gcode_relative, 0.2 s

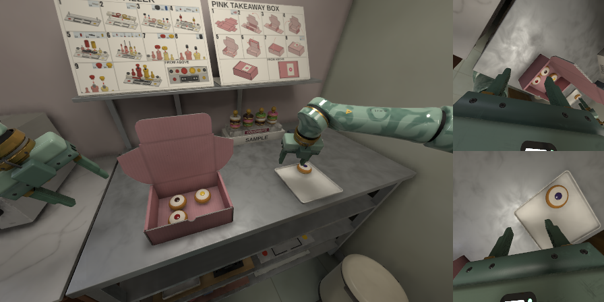R 535 -391 92, 27 -11 -96, -41 -91 -1, 66. L 516 203 180, 18 -32 -93, 44 -82 37, 70. Base. Head -18 35. Camera 197 -27 443, 78 -25 -57, -31 -95 0

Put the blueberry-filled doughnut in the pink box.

T1 G91 G1 X7.8 Y-46.0 Z-6.8 A0.1 B-0.7 C-3.6 S66.3
